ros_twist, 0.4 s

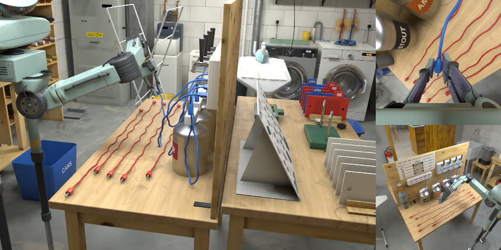R 574 447 977, 38 11 -92, -72 -59 -36, 17. Base. Camera 995 -1189 1458, -15 92 -36, 98 17 3

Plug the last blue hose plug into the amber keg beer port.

twist: {linear: {x: 0.023, y: -0.091, z: 0.160}, angular: {x: -0.38, y: -0.61, z: 0.58}}
gripper: {position: 0.000}
cmd_vel: {linear: {x: 0.000, y: 0.000}, angular: {z: 0.000}}
